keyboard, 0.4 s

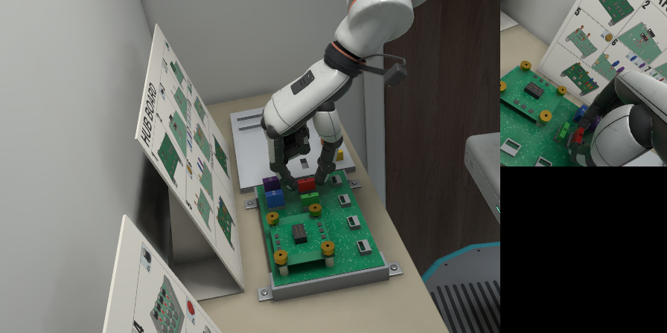R 8 500 665, -2 100 -1, -99 -2 -11, 12, tips 22 42 176, 22 88 178, 10 64 89, -14 60 80, -31 59 73. Camera 561, -10 57 82, 99 17 0

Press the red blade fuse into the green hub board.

> d1 f3 x12
